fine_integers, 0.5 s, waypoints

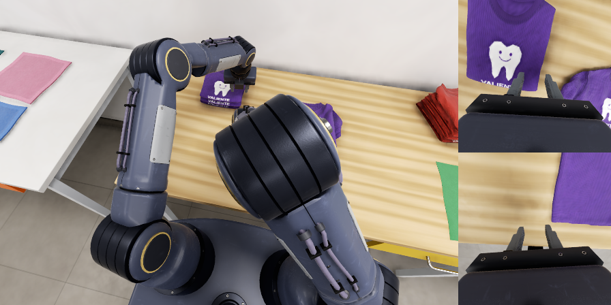R 357 34 913, 1 0 -100, 14 -99 0, 44. L 690 111 911, 31 4 -95, 13 -99 0, 44. Base. Head 12 60. Camera 39 15 1546, 49 10 -87, 21 -98 0
35696,3426,91286,31339,2176,90,4363,69037,11117,91110,-30776,-2038,-4878,4384,0,0,0,2087,10457

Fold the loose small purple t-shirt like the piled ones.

35685,3614,91301,31316,2176,98,4363,68968,11326,91125,-30796,-2046,-4890,4384,732,-2548,-386,2079,10456
